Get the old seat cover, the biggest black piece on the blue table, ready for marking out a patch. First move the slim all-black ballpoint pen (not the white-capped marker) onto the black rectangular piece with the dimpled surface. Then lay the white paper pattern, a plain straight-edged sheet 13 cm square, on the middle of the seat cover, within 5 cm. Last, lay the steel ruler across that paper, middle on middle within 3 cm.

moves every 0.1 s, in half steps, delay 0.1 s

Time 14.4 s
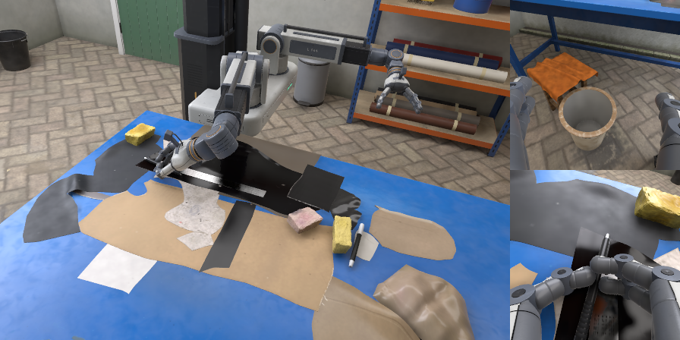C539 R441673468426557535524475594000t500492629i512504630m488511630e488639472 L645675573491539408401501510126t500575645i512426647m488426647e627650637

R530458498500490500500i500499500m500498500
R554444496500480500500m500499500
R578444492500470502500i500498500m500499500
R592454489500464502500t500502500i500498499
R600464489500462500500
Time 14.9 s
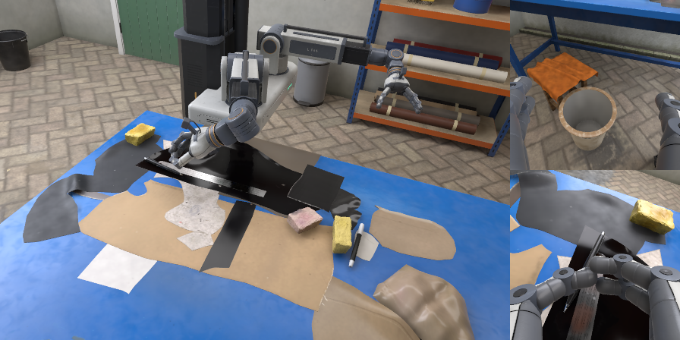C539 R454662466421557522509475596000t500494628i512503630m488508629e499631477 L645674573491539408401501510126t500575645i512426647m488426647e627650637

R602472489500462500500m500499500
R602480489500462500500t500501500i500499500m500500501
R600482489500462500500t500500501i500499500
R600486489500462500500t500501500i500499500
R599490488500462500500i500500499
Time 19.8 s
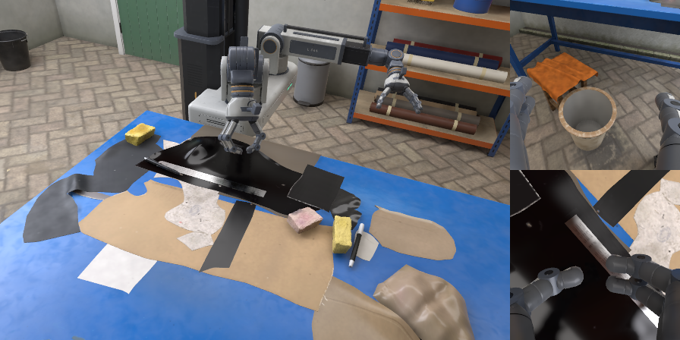C539 R498655460507587451417478449021t500480630i512518630m488518631e495612512 L645675573491539408401501510126t500575645i512426647m488426647e627650637

R405498514507462503500
R405502514507462503500
R403504514506462501500
R403506514506462501500
R405510514504460499500
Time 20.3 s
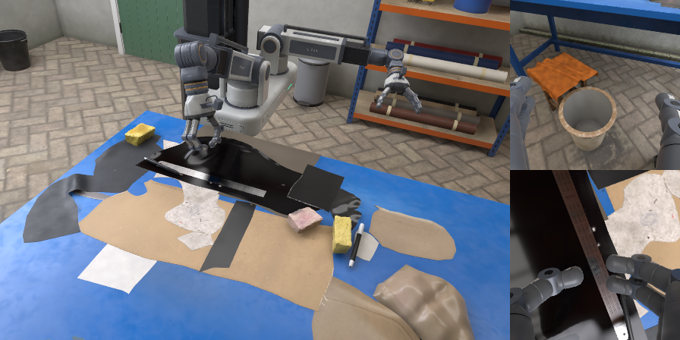C539 R473655464521590462440481422021t500480630i512518630m488518631e469610508 L645675573491539408401501510126t500575645i512426647m488426647e627650637

R405514514504460499500
R409524513506464497500
R417532512506466497500
R437534510504474497500
R463532507504486499500
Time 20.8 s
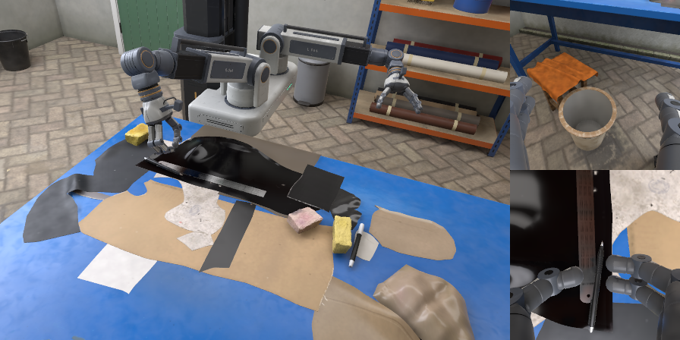C539 R450661467534590475469486406021t500480630i512518630m488518631e442613502 L645674573491539408401501510126t500575645i512426647m488426647e627650637

R487522505502494500500
hold
hold
R500498500
R500498500
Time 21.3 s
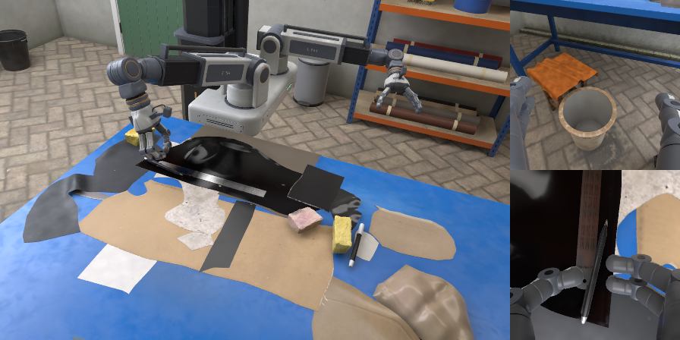C539 R445666468537590479476487404021t500480630i512518630m488518631e437617501 L645674573491539408401501510126t500575645i512426647m488426647e627650637

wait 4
R502500500
R502504500
R502508500
R500510500
R500510500
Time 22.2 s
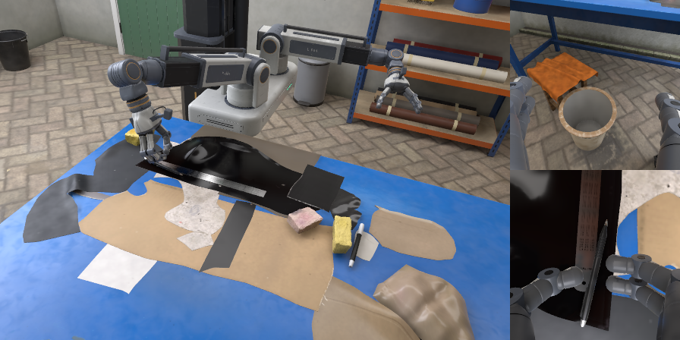C539 R445667468537590479476487404021t500480630i512518630m488518631e437618501 L645674573491539408401501510126t500575645i512426647m488426647e627650637

R502508500
R502508500
R502508500
R500508500
R500508500
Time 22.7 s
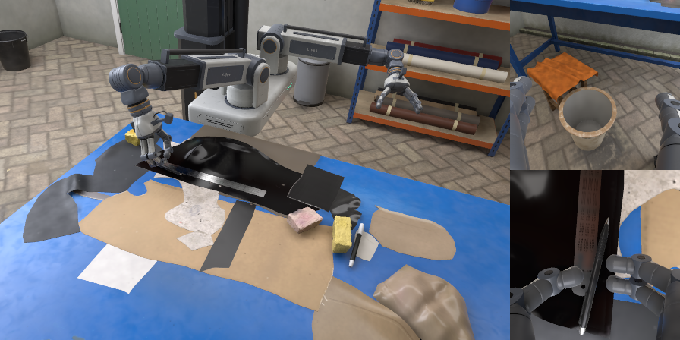C539 R445670467537590479476487404021t500480630i512518630m488518631e437620500 L645674573491539408401501510126t500575645i512426647m488426647e627650637

R500510500
R500508500
R500508500
R500508502
R500508502
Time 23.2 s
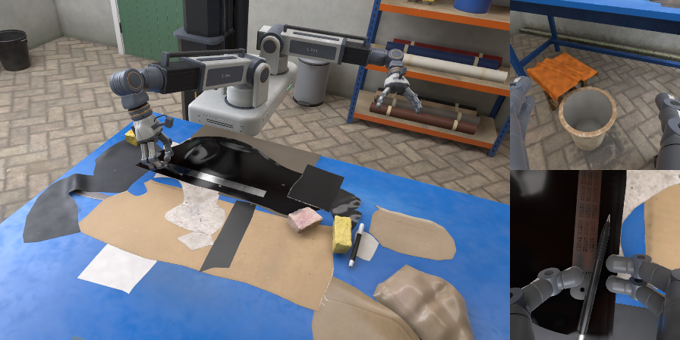C539 R445673467537590479476487404021t500480630i512518630m488518631e437623500 L645674573491539408401501510126t500575645i512426647m488426647e627650637

R500506502
R500506500
R500506500
R500508500
R500496502
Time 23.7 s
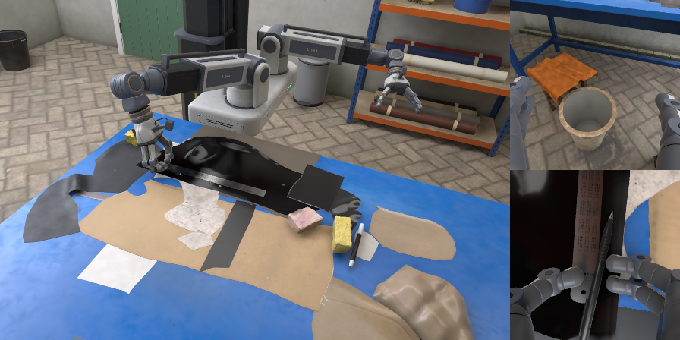C539 R446675467537590479476487404020t500481629i512518630m488518631e437625500 L645674573491539408401501510126t500575645i512426647m488426647e627650637

hold
hold
R500498500
hold
hold
Rt500506500i500495500m500495500
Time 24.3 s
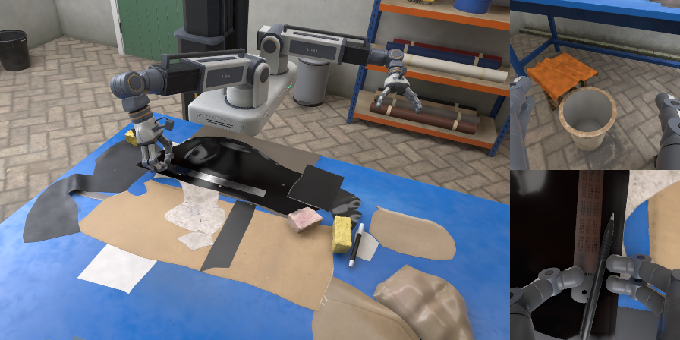C539 R446675467537590479476487404021t500481630i512518630m488518631e438624500 L645674573491539408401501510126t500575645i512426647m488426647e627650637

R500500502
Ri500495500m500495500
Rt500503500i500495500m500495500
Rt500503500i500501500m500495500
Rt500503500m500495500
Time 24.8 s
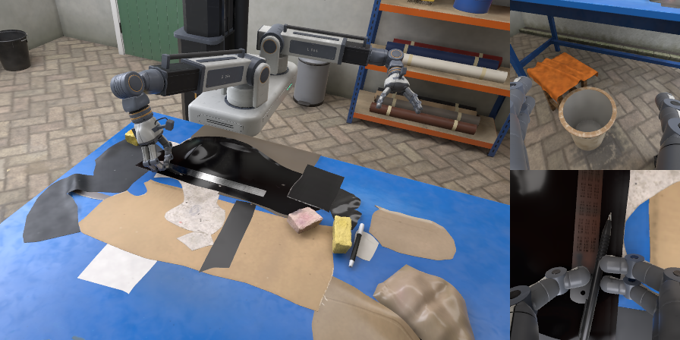C539 R446675467537590479476487404008t500487630i512512630m488512631e438625501 L645674573491539408401501510126t500575645i512426647m488426647e627650637

Rt500503500m500495500
Rt500504500m500494500
Rt500500499i500499500m500499499
Rt500502498i500497499m500497498
Rt500504497i500495498m500496497
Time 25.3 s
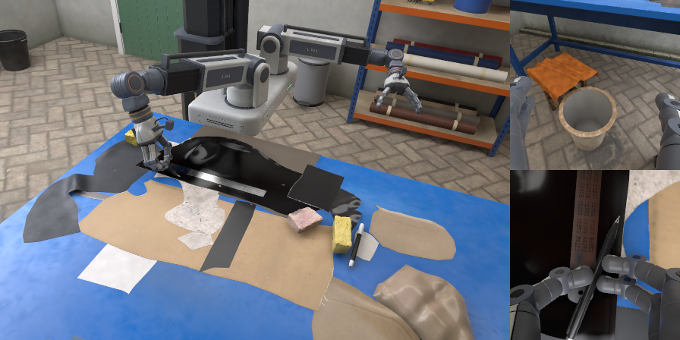C539 R446675467537590479476487404005t500489630i512514630m488508631e438624500 L645674573491539408401501510126t500575645i512426647m488426647e627650637

Ri500496499
hold
Rt500502499i500500501
Rt500501499i500501501m500497499
R500500500
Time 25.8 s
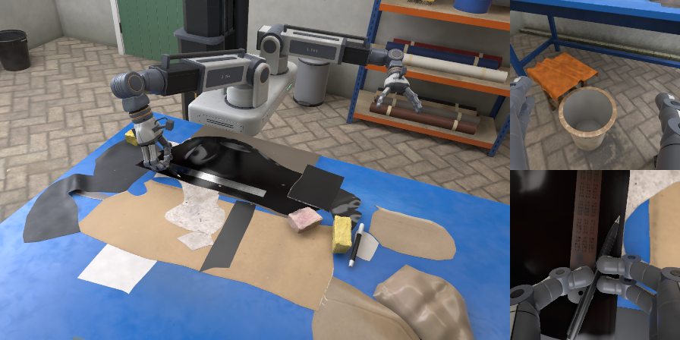C539 R446675467537590479476487404002t500490629i512510629m488509631e438625501 L645674573491539408401501510126t500575645i512426647m488426647e627650637

Rt500502499m500496499
hold
Rm500496498
Rt500503498i500499500
Rt500504498m500495498
hold
